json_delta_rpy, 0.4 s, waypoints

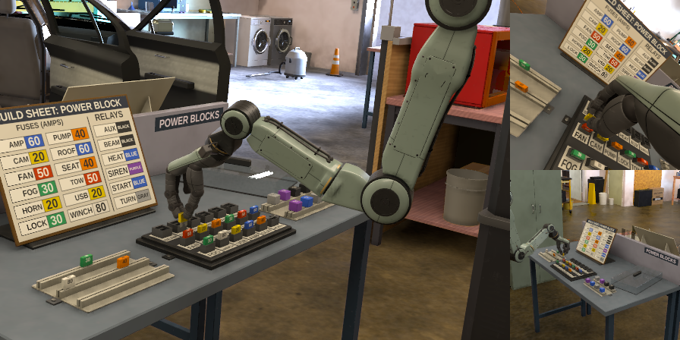R 580 171 96, 1 1 -100, 100 1 1, 2, tips 20 45 148, 30 67 150, 9 66 149, -14 52 68. Base. Camera -454 1342 613, 57 -78 -25, -80 -60 8

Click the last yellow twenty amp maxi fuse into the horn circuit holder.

{"arm": {"position": {"x": -29.0, "y": -147.4, "z": -0.4}, "rotation": {"roll": -0.4, "pitch": 0.4, "yaw": 0.5}, "grip": 0.00, "thumb": {"thumb_x": 2.9, "thumb_y": 28.9, "thumb_z": -12.9}, "index": {"index_x": -2.5, "index_y": -15.9, "index_z": -6.9}, "middle": {"middle_x": -2.6, "middle_y": -14.8, "middle_z": -8.1}, "ring": {"ring_x": -0.2, "ring_y": 0.4, "ring_z": 0.0}}}
